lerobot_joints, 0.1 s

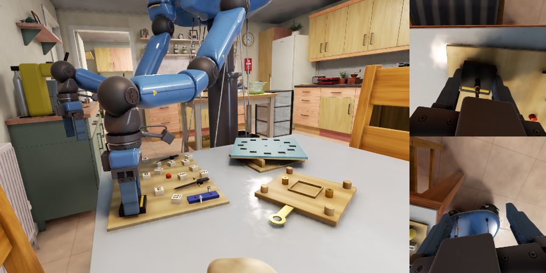R joints -8 28 83 0 -111 7, 590 -148 102, 0 0 -100, 0 -100 0, 94. L joints 10 41 48 0 -88 -48, 651 321 27, 0 0 -100, -61 -80 0, 52. Torso joints 655. Base. Camera 865 724 267, -73 -64 -24, -65 76 -5
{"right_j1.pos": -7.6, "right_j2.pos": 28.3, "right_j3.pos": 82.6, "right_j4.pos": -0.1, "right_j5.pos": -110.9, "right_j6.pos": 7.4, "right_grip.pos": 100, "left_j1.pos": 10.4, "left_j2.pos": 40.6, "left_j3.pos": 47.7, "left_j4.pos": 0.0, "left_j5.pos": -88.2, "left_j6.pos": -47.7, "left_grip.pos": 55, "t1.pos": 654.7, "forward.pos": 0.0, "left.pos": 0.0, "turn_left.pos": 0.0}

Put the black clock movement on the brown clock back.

{"right_j1.pos": -7.6, "right_j2.pos": 28.4, "right_j3.pos": 82.6, "right_j4.pos": -0.1, "right_j5.pos": -110.9, "right_j6.pos": 7.4, "right_grip.pos": 100, "left_j1.pos": 10.4, "left_j2.pos": 40.7, "left_j3.pos": 47.7, "left_j4.pos": 0.0, "left_j5.pos": -88.4, "left_j6.pos": -47.7, "left_grip.pos": 45, "t1.pos": 654.7, "forward.pos": 0.0, "left.pos": -0.1, "turn_left.pos": 0.0}
